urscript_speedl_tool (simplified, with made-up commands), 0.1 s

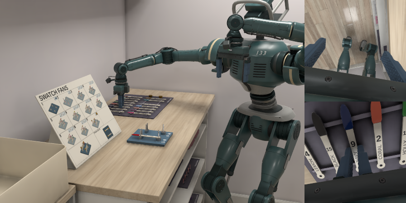R -173 574 2010, -1 100 1, 29 0 96, 11. L 313 292 1433, 0 100 0, -72 0 70, 110. Base. Camera 1399, 0 26 96, 100 0 0

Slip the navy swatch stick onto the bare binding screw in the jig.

right: speedl(in_tool([-0.026, -0.039, -0.115, 0.00, 0.00, 0.00]), a=5)
right: rq_move(255)
left: speedl(in_tool([0.000, 0.000, 0.000, 0.00, 0.00, 0.00]), a=5)
left: rq_move(0)
set_base([0.000, 0.000, 0.00])
